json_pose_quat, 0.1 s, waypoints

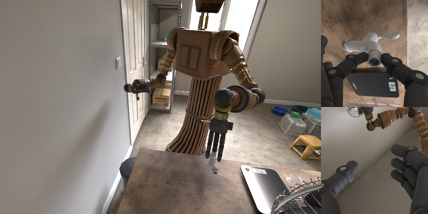R 502 -82 1069, -8 97 24, -100 -8 -1, 52, tips 0 -36 145, 23 34 147, 0 34 147, -23 34 146. L 509 545 1016, 11 15 -98, -87 -46 -17, 17, tips 0 18 144, 23 -77 145, 0 -16 146, -23 -78 145. Camera 1022 770 1491, -55 -68 -49, -79 61 4
{"right": {"position": [0.502, -0.082, 1.069], "rotation": [0.537, -0.454, 0.414, 0.578], "gripper": 0.052, "thumb": [0.000, -0.036, 0.145], "index": [0.023, 0.034, 0.147], "middle": [0.000, 0.034, 0.147], "ring": [-0.023, 0.034, 0.146]}, "left": {"position": [0.509, 0.545, 1.016], "rotation": [0.096, -0.853, 0.513, -0.008], "gripper": 0.017, "thumb": [0.000, 0.018, 0.144], "index": [0.023, -0.077, 0.145], "middle": [0.000, -0.016, 0.146], "ring": [-0.023, -0.078, 0.145]}}

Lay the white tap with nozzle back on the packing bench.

{"right": {"position": [0.502, -0.083, 1.069], "thumb": [0.000, -0.035, 0.145], "ring": [-0.023, 0.034, 0.147]}, "left": {"position": [0.507, 0.553, 0.997], "rotation": [0.106, -0.848, 0.519, -0.001], "gripper": 0.002, "thumb": [0.000, 0.002, 0.138], "index": [0.023, -0.077, 0.146], "middle": [0.000, 0.008, 0.135]}}
